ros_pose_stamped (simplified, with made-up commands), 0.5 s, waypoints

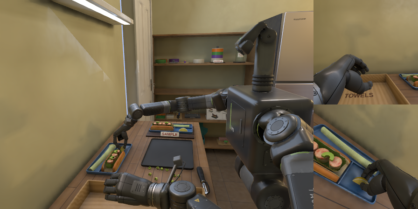R 596 -305 888, -11 7 -99, 99 -8 -11, 11, tips 15 34 124, 24 61 125, 7 61 125, -10 41 59, -22 41 54. L 488 182 1003, 58 -58 -57, -79 -22 -58, 29, tips 15 -25 125, 21 -69 126, 4 -69 125, -12 -70 121, -27 -72 109. Base. Camera 334 699 1404, 6 -96 -26, -100 -5 -2
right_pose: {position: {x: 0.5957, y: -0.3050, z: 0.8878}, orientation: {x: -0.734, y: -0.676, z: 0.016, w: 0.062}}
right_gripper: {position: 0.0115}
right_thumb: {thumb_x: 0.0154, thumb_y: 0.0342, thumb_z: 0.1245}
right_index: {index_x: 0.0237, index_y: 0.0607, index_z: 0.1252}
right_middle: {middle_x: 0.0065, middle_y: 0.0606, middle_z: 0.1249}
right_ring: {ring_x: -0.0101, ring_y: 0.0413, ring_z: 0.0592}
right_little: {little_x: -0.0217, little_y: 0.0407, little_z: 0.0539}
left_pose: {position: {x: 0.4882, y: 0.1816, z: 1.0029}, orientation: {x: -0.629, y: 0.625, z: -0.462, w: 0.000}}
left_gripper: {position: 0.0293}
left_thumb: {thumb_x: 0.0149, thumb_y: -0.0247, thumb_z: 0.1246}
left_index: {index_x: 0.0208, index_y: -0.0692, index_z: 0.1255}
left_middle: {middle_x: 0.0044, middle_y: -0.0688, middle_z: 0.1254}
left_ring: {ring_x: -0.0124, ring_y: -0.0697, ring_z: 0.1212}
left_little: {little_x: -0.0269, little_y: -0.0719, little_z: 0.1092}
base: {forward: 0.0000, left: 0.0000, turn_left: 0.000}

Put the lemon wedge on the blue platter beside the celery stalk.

right_pose: {position: {x: 0.5957, y: -0.3050, z: 0.8918}, orientation: {x: -0.733, y: -0.678, z: 0.016, w: 0.060}}
right_gripper: {position: 0.0147}
right_thumb: {thumb_x: 0.0155, thumb_y: 0.0329, thumb_z: 0.1245}
right_index: {index_x: 0.0239, index_y: 0.0627, index_z: 0.1251}
right_middle: {middle_x: 0.0066, middle_y: 0.0626, middle_z: 0.1249}
right_ring: {ring_x: -0.0102, ring_y: 0.0415, ring_z: 0.0589}
right_little: {little_x: -0.0212, little_y: 0.0404, little_z: 0.0542}
left_pose: {position: {x: 0.4876, y: 0.1820, z: 1.0030}, orientation: {x: -0.631, y: 0.626, z: -0.457, w: -0.001}}
left_gripper: {position: 0.0294}
left_thumb: {thumb_x: 0.0148, thumb_y: -0.0248, thumb_z: 0.1246}
left_middle: {middle_x: 0.0044, middle_y: -0.0685, middle_z: 0.1254}
left_ring: {ring_x: -0.0124, ring_y: -0.0688, ring_z: 0.1212}
left_little: {little_x: -0.0270, little_y: -0.0720, little_z: 0.1092}
base: {forward: -0.0001, left: -0.0004, turn_left: 0.000}
